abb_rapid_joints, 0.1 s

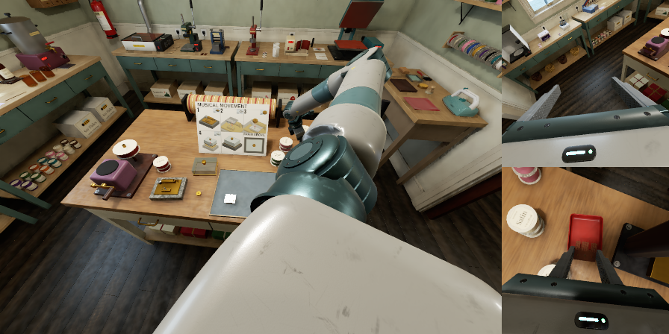R joints 42 95 -91 83 -101 61 141, 193 -835 89, -35 -26 -90, -60 80 0, 53. L joints -24 71 77 142 -96 93 24, 412 505 557, 81 4 -58, -7 -99 -16, 128. Torso joints 929. Base. Head -59 51. Camera 91 -66 769, 32 -54 -78, -86 -51 0
T_ROB_R: MoveAbsJ [41.9,94.5,-90.5,83.3,-101.3,60.9,141.2], vmax, fine, tool0;
T_ROB_R: g_MoveTo 53.1;
T_ROB_L: MoveAbsJ [-23.8,71.0,76.6,142.1,-95.8,92.9,23.9], vmax, fine, tool0;
T_ROB_L: g_MoveTo 128.0;
Set_torso [929.4];
Set_base [0.0,0.0,0.0];
Set_head [-59.2,51.1];

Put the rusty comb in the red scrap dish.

T_ROB_R: MoveAbsJ [39.0,94.5,-94.0,76.7,-96.8,53.7,134.9], vmax, fine, tool0;
T_ROB_R: g_MoveTo 41.5;
T_ROB_L: MoveAbsJ [-23.9,71.1,76.5,142.1,-95.9,92.8,23.9], vmax, fine, tool0;
Set_head [-59.1,51.1];
